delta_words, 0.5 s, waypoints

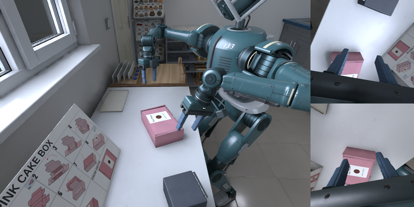R -50 441 932, -2 98 -19, 75 14 65, 60. L 99 439 516, -36 93 0, -88 -34 -33, 60. Base. Camera 641, -2 54 84, 100 4 0

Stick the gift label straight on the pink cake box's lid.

done
